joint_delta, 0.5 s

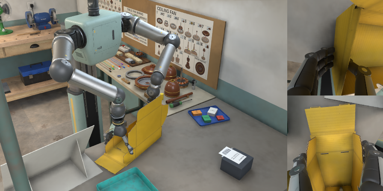R joints 89 47 -122 102 -58 -6 -36, 465 -283 869, -3 0 -100, -100 1 3, 126, tips 0 -85 139, 23 76 145, 0 80 143, -23 83 142. L joints 79 14 -117 91 -49 -9 -104, 454 -7 828, 0 -19 -98, 1 -98 19, 12, tips 0 20 144, 23 -9 145, 0 -9 145, -23 -9 145. Torso joints 842. Base. Camera 1297 -1147 1834, -53 69 -48, 79 61 0

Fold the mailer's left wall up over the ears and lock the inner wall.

R500499500500500500500500t500501501i500501500m500500500r500499500 L502489496494485498507488t500483493i500511496m500510496r500511496 B500500500
